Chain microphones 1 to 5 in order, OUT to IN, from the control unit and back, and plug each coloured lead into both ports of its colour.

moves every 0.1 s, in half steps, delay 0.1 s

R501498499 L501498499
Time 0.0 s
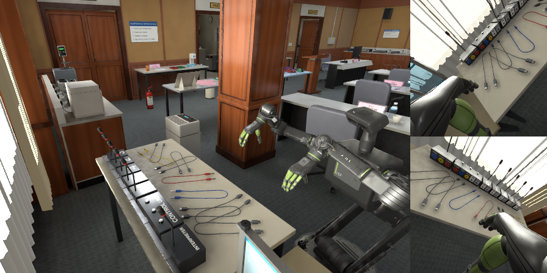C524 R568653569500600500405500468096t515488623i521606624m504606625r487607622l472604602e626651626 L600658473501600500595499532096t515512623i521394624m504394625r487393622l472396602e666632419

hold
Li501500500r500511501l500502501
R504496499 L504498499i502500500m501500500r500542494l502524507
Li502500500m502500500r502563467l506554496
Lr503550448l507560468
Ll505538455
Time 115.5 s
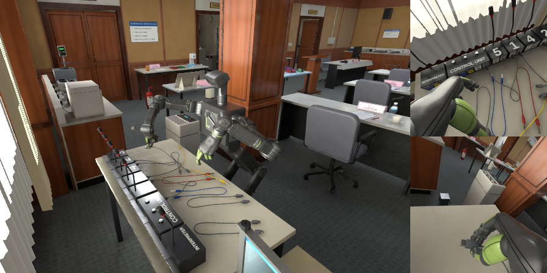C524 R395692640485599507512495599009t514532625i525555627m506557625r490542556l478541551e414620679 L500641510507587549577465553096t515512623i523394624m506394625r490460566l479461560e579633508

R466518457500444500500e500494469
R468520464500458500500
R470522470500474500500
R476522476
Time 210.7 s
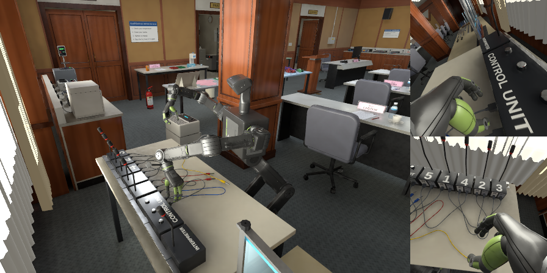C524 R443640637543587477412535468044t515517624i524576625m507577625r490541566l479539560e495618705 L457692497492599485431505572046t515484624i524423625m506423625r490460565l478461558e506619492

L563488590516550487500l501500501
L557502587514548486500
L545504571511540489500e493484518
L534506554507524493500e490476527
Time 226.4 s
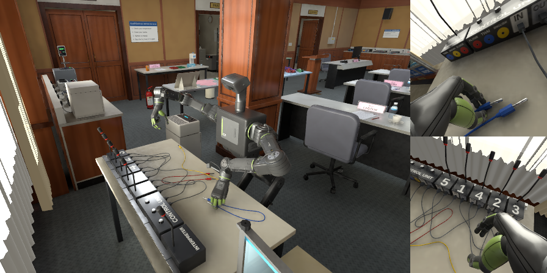C524 R429640614548587488423535447044t515517624i524576625m507577625r490541566l479539560e462618693 L511707495497600502545500590009t515468625i524443626m506444625r490460566l478461560e576629468

L500496497t502481494i498508497m500509496r500500497l501499497
L503476489500496500500i498509497m499509496r500500497
L506452477500490500500r500500497l500500498
L513436453500468500500t501488496i499507497m499506497r500500497l500500498
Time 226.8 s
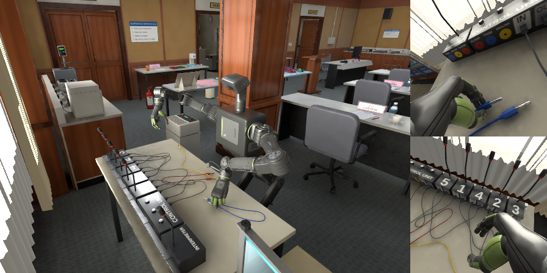C524 R429640614548587488423535447044t515517624i524576625m507577625r490541566l479539560e462618693 L512704494497600502543500591007t515466625i524443626m506444625r490460563l479460557e577628468

L517432429500444500500r500500497l500500498
L522450408500432500500t501486495m500506497r500500497l500499498
L523474395500432500500t501484495i498507498m500507497l500499498e517488503
L525488388500432500500t501483495r500499498l500499498
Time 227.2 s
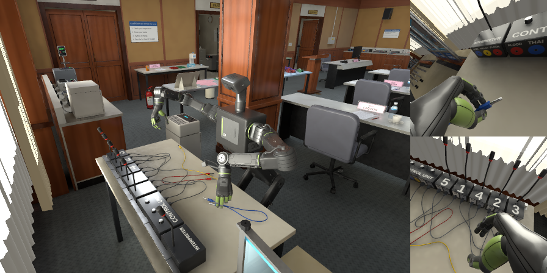C524 R429640614548587488423535447044t515517624i524576625m507577625r490541566l479539560e462618693 L515692477496600501503499600007t515466624i524444625m506445625r490460559l479460554e584623468

L525498388499430499500t502483494i498508497r500499498l500499498
L518508390499430499500t502482494i499509496m499508496l500499498
L511516394499434499500t501484495i499509497r499499499
L501524407499446499500t501486496i499507498m499507497
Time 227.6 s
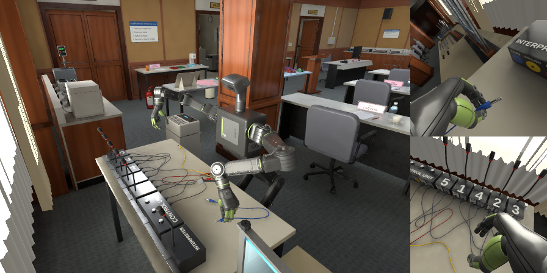C524 R429640614548587488423535447044t515517624i524576625m507577625r490541566l479539560e462618693 L519693453497600499453499588007t515466624i524443625m506444625r490459557l478458551e584623468

L492532424499460499500t501483494i498508497m500508496r500498499
L488530448499480501500t502481493i498509496m500509496
L490522467499494501500r500499499
L496512484i498509497
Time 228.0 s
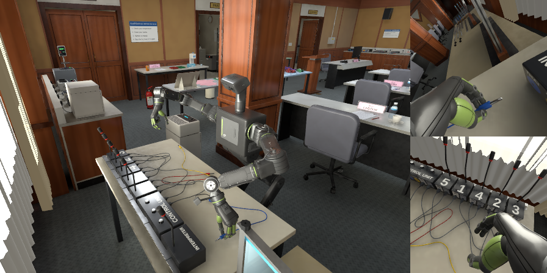C524 R429640614548587488423535447044t515517624i524576625m507577625r490541566l479539560e462618693 L518699438497600499432499574007t515466625i524443625m507445625r490457556l478458551e575626468

hold
hold
Lt501484495i498508497m499508496
L499498499t501487496i499507497m499506497
L483496491499504499500
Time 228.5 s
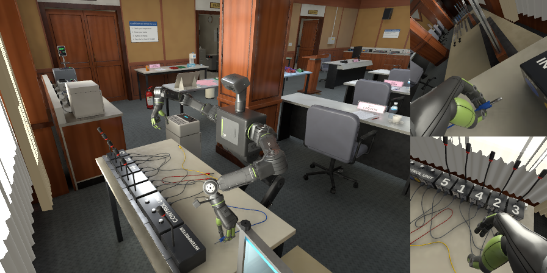C524 R429640614548587488423535447044t515517624i524576625m507577625r490541566l479539560e462618693 L517701437497600498432499574007t516466624i524443626m507444625r490457556l478458551e574627468

L469494483i499507498
L459492479500504500500
L456494476500504500500
L463496477
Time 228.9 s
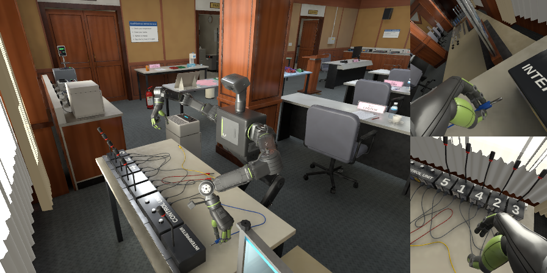C524 R429640614548587488423535447044t515517624i524576625m507577625r490541566l479539560e462618693 L510700433498600498435500576007t515466625i524443626m506444625r490457556l478458551e565628469

L472498480
L483498486
L490498493
L493498496
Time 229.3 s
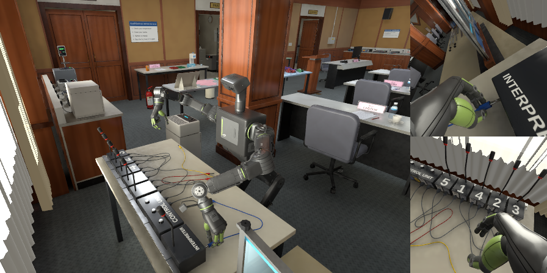C524 R429640614548587488423535447044t515517624i524576625m507577625r490541566l479539560e462618693 L504700429498600498435500576007t515466625i524443626m506444625r490457556l478458551e560628470

L494498494
L493498496
L494498497
L497496497
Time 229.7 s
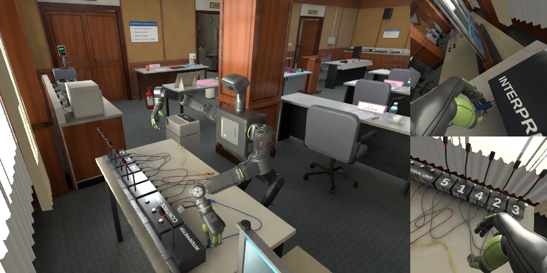C524 R429640614548587488423535447044t515517624i524576625m507577625r490541566l479539560e462618693 L502700428498600498435500576007t516466625i524443626m506444625r490457556l478458551e558629471

L500496500
hold
hold
L494498497t500483494i497510496m499507497r500500501
